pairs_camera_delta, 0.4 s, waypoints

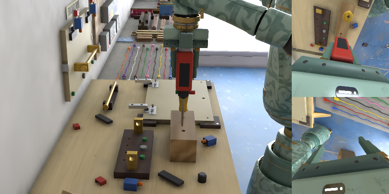R 217 -406 1807, 0 93 37, -44 -33 83, 110. L 100 -64 1080, 0 92 38, 100 2 -5, 42. Base. Camera 593, 0 -92 -38

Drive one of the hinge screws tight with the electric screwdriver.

R: position x=-1 y=+1 z=+0 | L: position x=-37 y=-58 z=+21 rotation rx=-0.2 ry=-0.1 rz=-0.2 grip=-10 | base forward=+0 left=-1 turn_left=+0.0
